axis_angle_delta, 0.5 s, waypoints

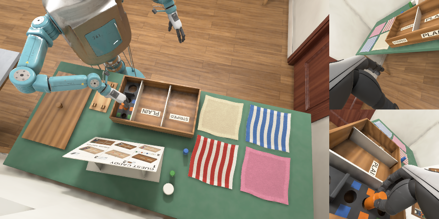R 510 -144 105, 1 0 -100, 90 43 1, 15, tips 16 31 124, 22 61 125, 4 62 125. L 364 363 180, 0 0 -100, -100 0 0, 96, tips 15 12 123, 21 -106 124, 4 -106 125. Base. Camera 1021 -186 1063, -32 20 -93, 61 79 -4

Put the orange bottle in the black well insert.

right position: 0.0 0.1 -1.1; rotation: 0.67 -0.74 0.03 0.6; gripper: 0.0; thumb: 0.2 2.0 -0.7; index: -0.1 -1.3 -0.5; middle: 0.0 -0.7 -0.3
